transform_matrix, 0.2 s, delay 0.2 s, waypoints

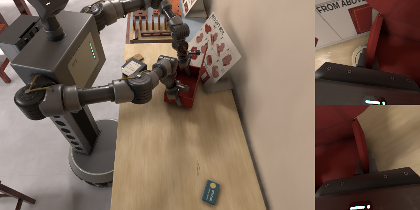R 547 125 41, 36 -2 -93, -8 -100 0, 9. L 566 366 41, 37 -2 -93, -8 -100 -1, 9. Base. Camera 595 -602 1028, -14 56 -82, 97 23 0
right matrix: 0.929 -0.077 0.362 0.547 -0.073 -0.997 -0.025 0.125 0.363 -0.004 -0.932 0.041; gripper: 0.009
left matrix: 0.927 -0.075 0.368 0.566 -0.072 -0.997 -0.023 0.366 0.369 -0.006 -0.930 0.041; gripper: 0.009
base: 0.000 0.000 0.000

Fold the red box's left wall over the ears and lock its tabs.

right matrix: 0.931 -0.078 0.357 0.555 -0.076 -0.997 -0.020 0.126 0.357 -0.009 -0.934 0.033; gripper: 0.030
left matrix: 0.928 -0.076 0.364 0.574 -0.074 -0.997 -0.019 0.368 0.364 -0.009 -0.931 0.033; gripper: 0.012
